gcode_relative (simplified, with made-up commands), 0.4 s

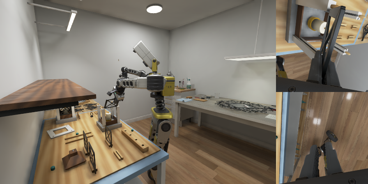R 329 -349 291, 0 0 -100, -56 -83 0, 14. L 385 169 245, 32 -55 -77, 38 -67 64, 4. Base. Camera 262 1139 486, -6 -98 -17, -100 6 -1

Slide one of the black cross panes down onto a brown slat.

T2 G91 G1 X7.3 Y-11.9 Z4.8 A11.9 B7.0 C0.7 S0.0
